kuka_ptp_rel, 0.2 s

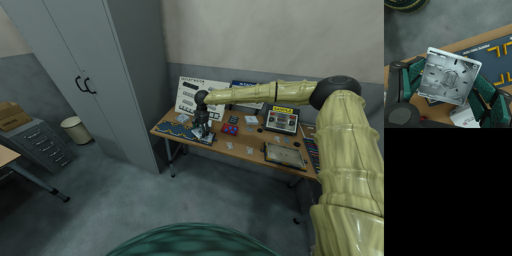R joints 108 32 66 100 102 73 -59, 752 -70 886, 0 0 -100, 84 54 0, 85. Torso joints 578. Base. Camera 136 -2 1435, 76 -2 -65, -2 -100 0

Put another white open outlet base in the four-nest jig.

PTP_REL {A1 0.01, A2 0.09, A3 -0.02, A4 0.02, A5 -0.01, A6 0.00, A7 -0.07}
GRIP(75.5)
SET_base({forward -0.1, left 0.0, turn_left 2.87})
